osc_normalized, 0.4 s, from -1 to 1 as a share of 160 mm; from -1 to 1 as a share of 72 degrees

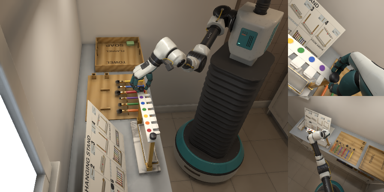R 663 -257 259, 0 1 -100, 80 -60 -1, 26, tips 15 26 124, 24 66 125, 6 68 126, -9 40 59, -21 40 54. Base. Camera 1378 243 1016, -61 -41 -68, -60 80 6

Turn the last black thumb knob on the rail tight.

[0.000, -0.004, 0.001, 0.003, -0.003, 0.704, 0.45, 0.000, 0.000, 0.000, 0.000, 0.010, 0.000, 0.000, 0.000, 0.000, 0.001, 0.000, 0.012, -0.002, -0.004, 0.015, 0.000, 0.000, 0.000]
